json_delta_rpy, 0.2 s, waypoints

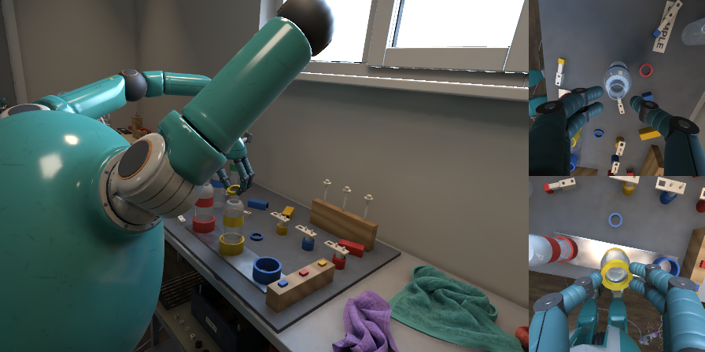R 368 -100 217, 21 -3 -98, 0 -100 3, 33, tips 0 -27 145, 12 23 146, -12 23 146. L 588 153 222, -3 1 -100, 99 -12 -3, 33, tips 0 25 145, 12 -25 146, -12 -25 147. Base. Camera -256 -602 510, 80 52 -31, 57 -82 8

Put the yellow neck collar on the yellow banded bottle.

{"right": {"position": {"x": 2.3, "y": 1.1, "z": -6.0}, "rotation": {"roll": -0.1, "pitch": 0.7, "yaw": 0.1}, "grip": 0.14, "thumb": {"thumb_x": 0.0, "thumb_y": 14.1, "thumb_z": -4.1}, "index": {"index_x": 0.0, "index_y": -8.7, "index_z": -2.5}, "middle": {"middle_x": 0.0, "middle_y": -8.5, "middle_z": -2.4}}, "left": {"position": {"x": 0.0, "y": -0.1, "z": -0.1}, "grip": 0.27, "thumb": {"thumb_x": 0.0, "thumb_y": 1.0, "thumb_z": 0.0}, "index": {"index_x": 0.0, "index_y": -0.1, "index_z": -0.1}, "middle": {"middle_x": 0.0, "middle_y": -0.1, "middle_z": -0.1}}, "base": {"forward": 0.0, "left": 0.1, "turn_left": 0.0}}
